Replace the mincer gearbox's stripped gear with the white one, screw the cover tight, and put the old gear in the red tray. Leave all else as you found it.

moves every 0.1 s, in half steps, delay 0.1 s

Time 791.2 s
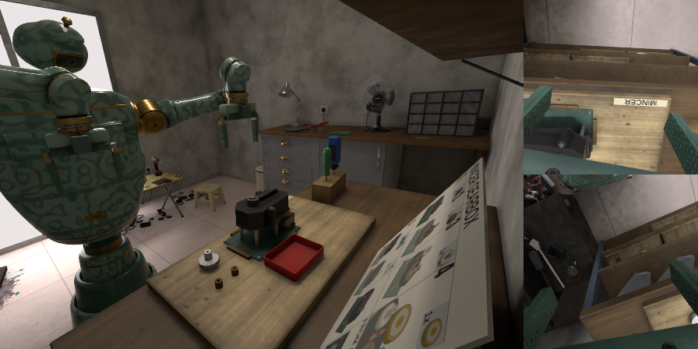C519 R395548385500600500578500562110e340483339 L481539446501600499578500563110e463504514

hold
R497496492504508499500 L496498501500510500500
R495490479510522500500 L490496500500524500500
R492482464517536500500 L483496497500538500500e503508498
R490478455522544499500 L479496495500550500500e505512496
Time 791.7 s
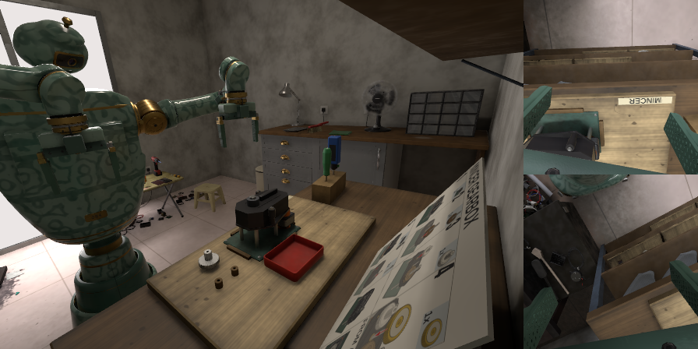C519 R395546382501600505585497553110e337483337 L479539446501600499585500553110e463504514

R492476451524548500500 L479496495500556500500e504506495
R494476450524550500500 L480494497500556500500e502500496
R492476451524550500500 L479494498500554500500
R491474450523548501500 L478494496501554502500
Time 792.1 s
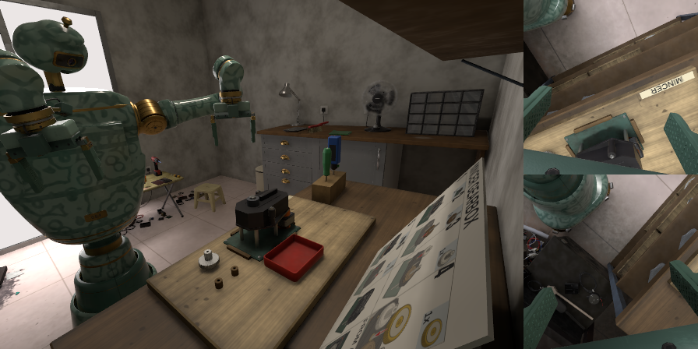C519 R393541371507597522598489518110e324484331 L475538445501600499599499514110e464505514

R493474449523548501500 L480494497501556502500
R494474450524550500500 L480494497500556500500
R494476450524550500500 L479496498500554500500
R495476449524550500500 L479494498500552500500
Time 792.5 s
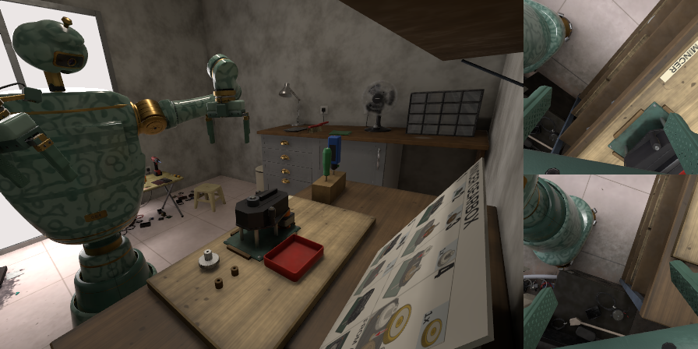C519 R392535360518592536597489478110e311486327 L471537444500600500596500472110e464505513

R495474449524548500500 L483496497500544500500
R495474449523546501500 L488498497500534500500
R496478456520540500500 L492498499501522502500
R498484467514530499500
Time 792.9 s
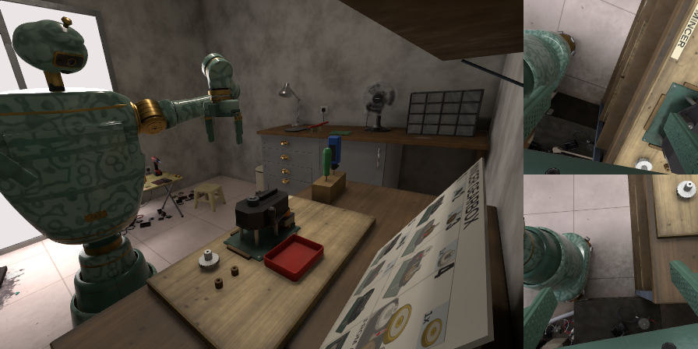C519 R391530348532584543583497444110e301488326 L467536444500600500583500444110e465505512

R499490481507518500500
R500494493503508500500
R500498500
hold
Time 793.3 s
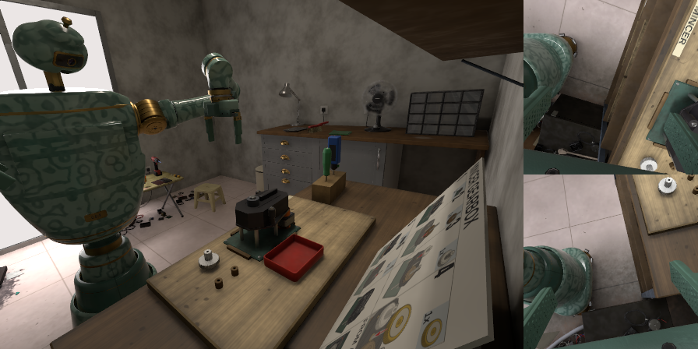C519 R390528345538582543575500434110e297489326 L467536444500600500582500442110e465505512

hold
hold
L498498501
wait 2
R498498501
B501502500
B503509500
R501500502 L500500503 B506518499
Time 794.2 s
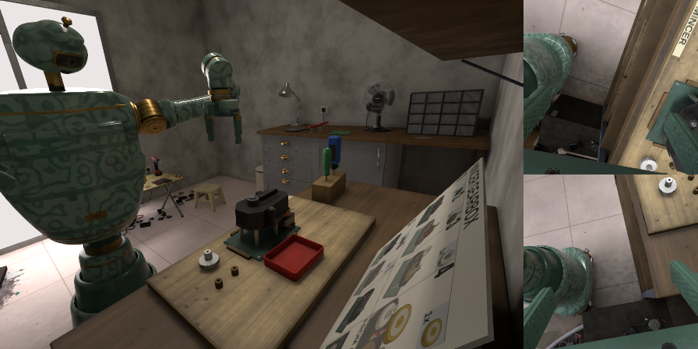C519 R390528345538582543576500434110e298489326 L467536444500600500582500442110e465505512

B509526499
B512534499
L503500500 B515541499
B517548499
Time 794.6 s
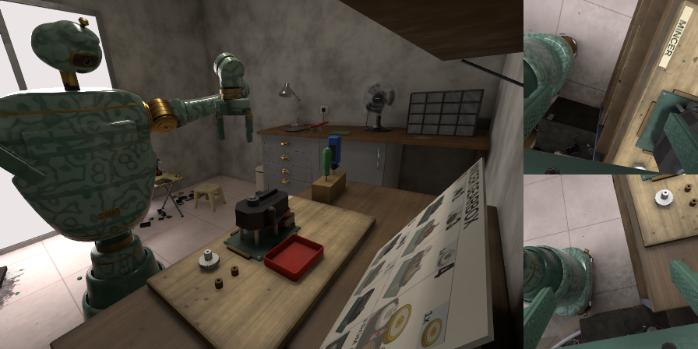C519 R401528349538582543575500434110e308489330 L478536448500600500582500442110e476505516

B519553498
B521558498
B522562498
B523564498
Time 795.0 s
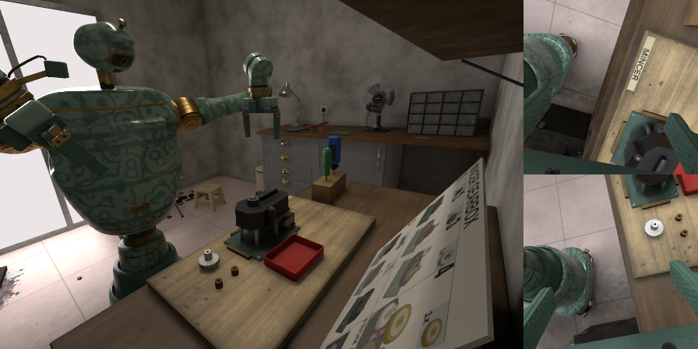C519 R424528356538582543575500434110e331489338 L501536455500600500581500442110e499505523

B523565498
B523565498
B523562498
B522560498
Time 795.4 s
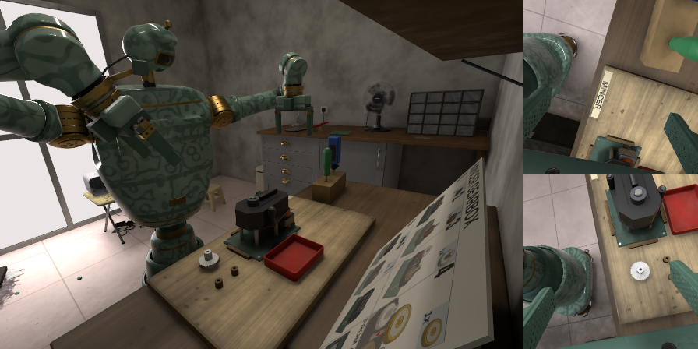C519 R452528366538582543575500433110e358489348 L530536464500600500581500441110e528505532

B520557498
B518552499
B516545499
B514538499
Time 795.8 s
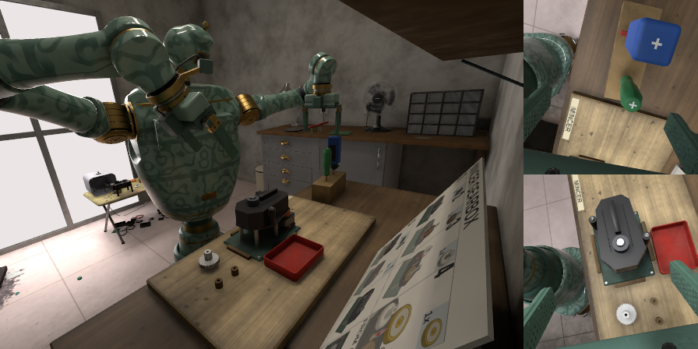C519 R477528374538582542574500433110e383489356 L555536472500600500581500441110e554505540

B511530499
B508522499
B505514500
hold
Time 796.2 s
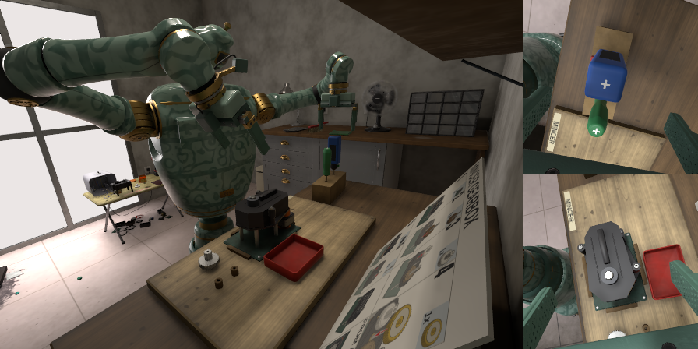C519 R490528378538582542574500433110e396489361 L569536475500600500580500441110e568505544

hold
L494500499
L495520506499498498500
L492542513
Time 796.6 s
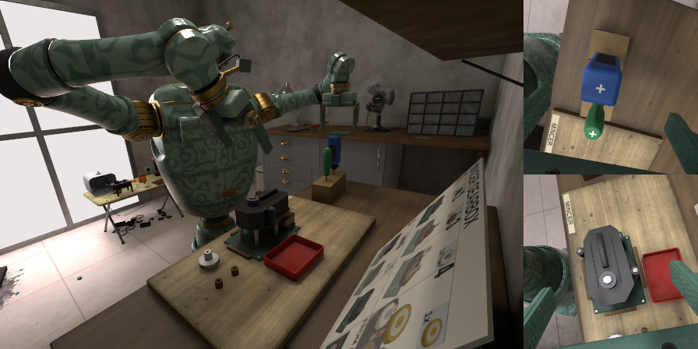C519 R491528379538582542574500433110e398489361 L570536476500600500580500441110e569505544

L489562515497496500500
L488572514497496500500
L493574507
L498570504499500498500
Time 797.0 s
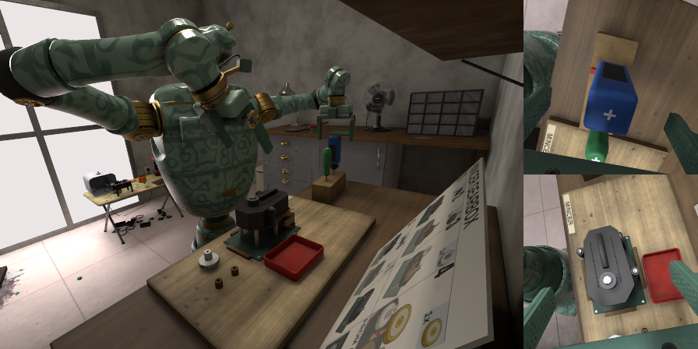C519 R491528379538582542574500433110e398489361 L568549479501600499582499443110e567512550

L500558500
L500540500
L498520501
L498506501
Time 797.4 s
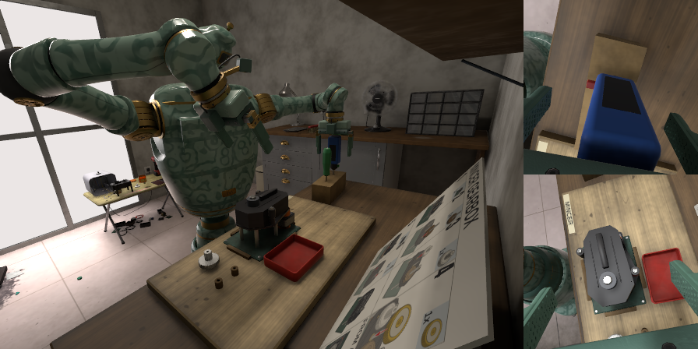C519 R491528379538582542574500433110e398489361 L568562479501600499582498443110e566515552

hold
L500498500500500500460
L500498500500500500460
L500500500500500500460
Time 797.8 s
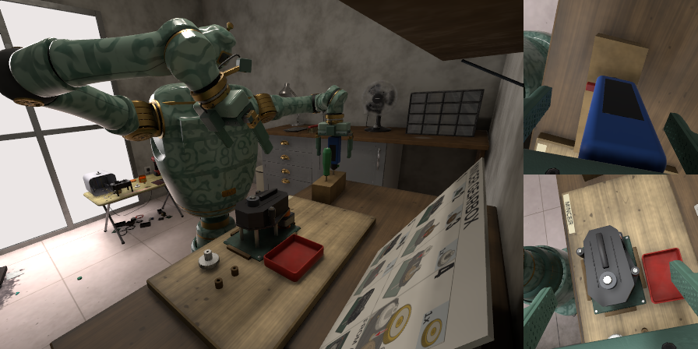C519 R491528379538582542574500433110e398489361 L567562479501600498582498443098e565515552

L498500501500500500460
L498498501500500500460
L500498500500500500460
L498500501500500500490
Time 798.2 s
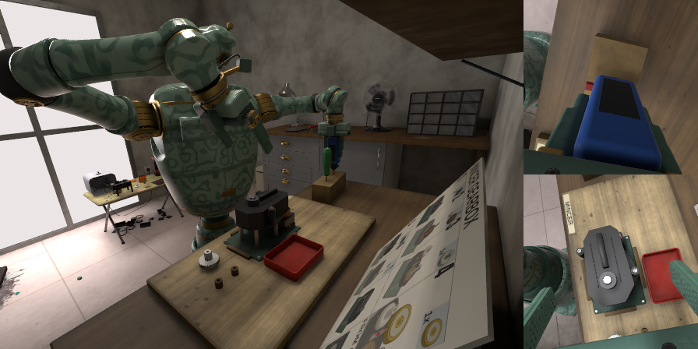C519 R491528379538582542574500433110e398489361 L568562479501600498582498443042e566515552

L498498501500500500490
L498494501501500502490
L500474500
L500448500
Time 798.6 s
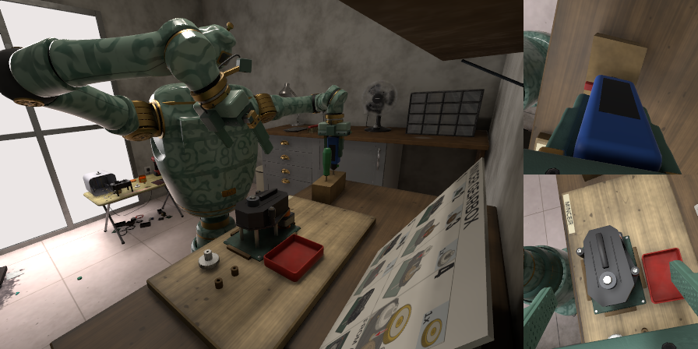C519 R491528379538582542574500433110e398489361 L568562479501600498582498443042e566515552

L499432498503500500500
L502424496
L510418490501500502500
L520418483498500504500
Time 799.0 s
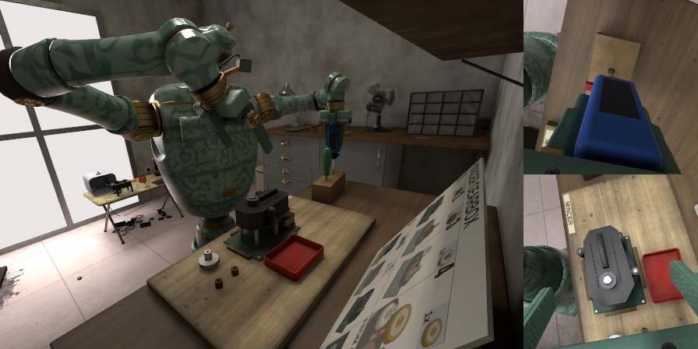C519 R491528379538582542574500433110e398489361 L568549478500600500582500443042e567511549

L539430465492500506500e513462466
L551446444487502509500e514456461
L519460427484502512500
L475466417481502511500
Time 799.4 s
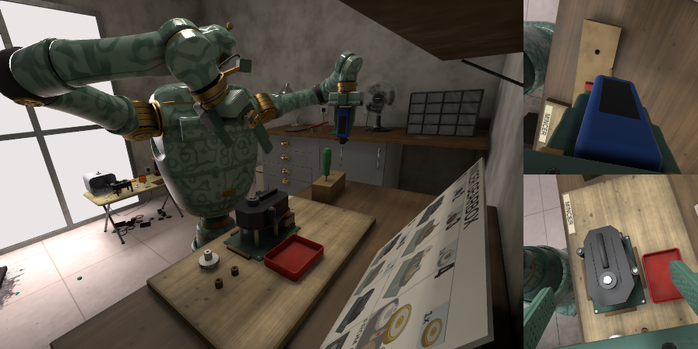C519 R491528379538582542574500433110e398489361 L575535471494600495582502442042e570503542

L442474416481502511500
L426478420481502511500
L422480423481504511500
L424480424481504514500
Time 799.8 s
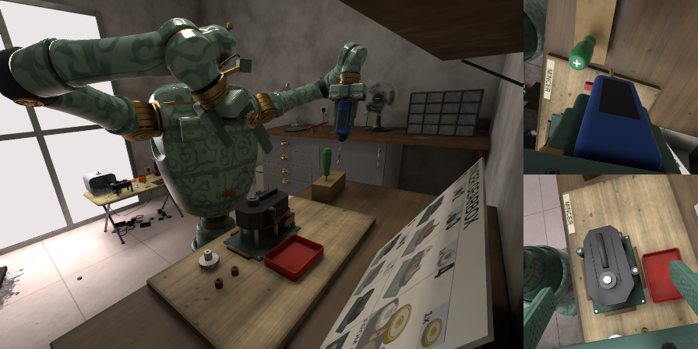C519 R491528379538582542574500433110e398489361 L565529453485597482581501441042e572497532

L422480423481502514500
L421480424482502513500
L421482424482502513500e503480453
L424482424481502514500
